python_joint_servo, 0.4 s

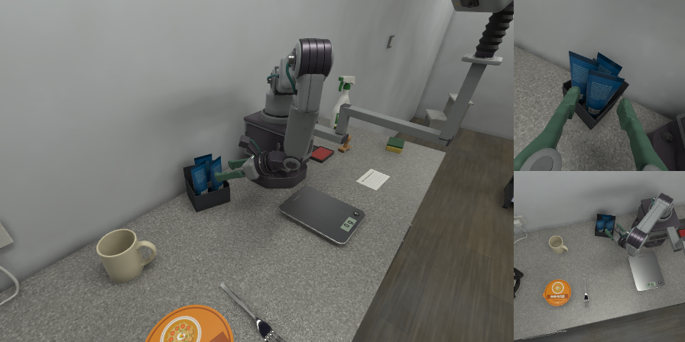R joints -44 64 135 -72 56 -159, 250 1 123, 24 -86 -44, -96 -27 0, 61. Camera 682 477 539, -64 -54 -54, -65 76 2
arm.servo_j([-0.765, 1.124, 2.357, -1.264, 0.981, -2.776])
arm.gripper.move(0.061)

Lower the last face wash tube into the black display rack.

arm.servo_j([-0.887, 0.952, 2.436, -1.150, 1.099, -2.756])
arm.gripper.move(0.100)
